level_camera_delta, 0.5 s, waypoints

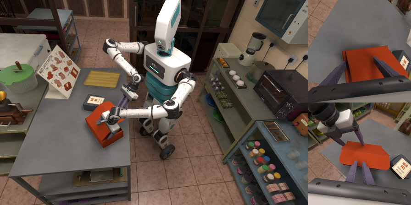R -160 898 787, -47 79 -40, -64 0 77, 20. L -236 963 657, -36 91 19, -60 -39 70, 109. Base. Camera 1073, 7 71 70, 100 -9 0

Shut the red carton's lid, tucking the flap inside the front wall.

R492547494495500506499 L501518500499502498501 B500500500
